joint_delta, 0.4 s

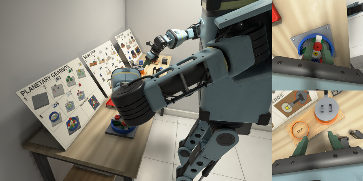R joints 33 71 -46 122 -143 72 71, 408 -395 123, 46 -16 -87, -34 -94 -1, 60. L joints 71 34 -91 105 -115 81 -49, 376 134 60, -1 0 -100, -85 53 1, 25. Torso joints 518. Base. Camera 160 769 576, 23 -84 -49, -96 -27 0

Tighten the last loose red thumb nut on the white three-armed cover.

L516499481501510489344487
